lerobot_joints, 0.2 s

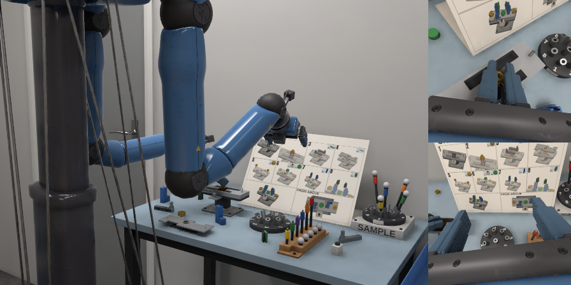R joints 0 -6 129 23 -70 158, 537 -131 291, 76 37 -53, 44 -90 0, 94. L joints 1 -10 103 30 -52 139, 525 138 107, 67 -38 -64, -49 -87 -1, 13. Torso joints 817. Base. Camera -596 -1072 549, 65 73 -18, 75 -66 1
{"right_j1.pos": -0.4, "right_j2.pos": -5.7, "right_j3.pos": 128.9, "right_j4.pos": 22.9, "right_j5.pos": -69.5, "right_j6.pos": 157.5, "right_grip.pos": 100, "left_j1.pos": 1.2, "left_j2.pos": -9.6, "left_j3.pos": 103.2, "left_j4.pos": 29.9, "left_j5.pos": -51.5, "left_j6.pos": 139.2, "left_grip.pos": 13, "t1.pos": 816.7, "forward.pos": 0.0, "left.pos": 0.0, "turn_left.pos": 0.0}

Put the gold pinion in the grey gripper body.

{"right_j1.pos": -0.4, "right_j2.pos": -5.7, "right_j3.pos": 129.0, "right_j4.pos": 22.9, "right_j5.pos": -69.5, "right_j6.pos": 157.5, "right_grip.pos": 100, "left_j1.pos": 1.2, "left_j2.pos": -9.7, "left_j3.pos": 103.4, "left_j4.pos": 29.9, "left_j5.pos": -51.6, "left_j6.pos": 139.2, "left_grip.pos": 6, "t1.pos": 816.7, "forward.pos": 0.2, "left.pos": 0.0, "turn_left.pos": 0.0}
